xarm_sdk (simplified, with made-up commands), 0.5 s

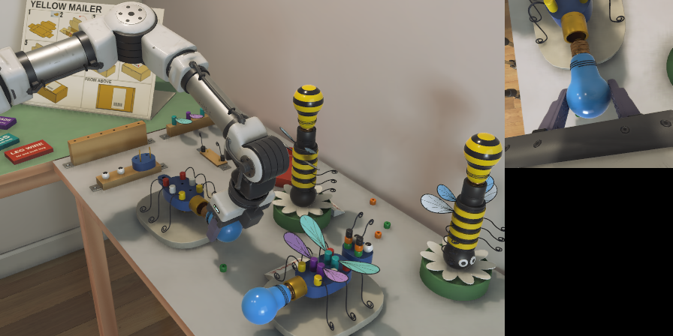R 641 -232 823, -2 47 -88, 100 2 -2, 57. Base. Camera 135 -984 1493, 52 69 -51, 80 -60 0
arm.set_servo_cartesian([640.7, -232.5, 823.0, -178.9, -28.1, 90.5])
arm.set_gripper_position(439)
base.move(0.0, 0.0, 0.0)

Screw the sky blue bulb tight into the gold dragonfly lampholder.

arm.set_servo_cartesian([640.1, -221.2, 822.8, -178.9, -28.1, 90.5])
arm.set_gripper_position(415)
base.move(-0.1, -0.1, 0.0)
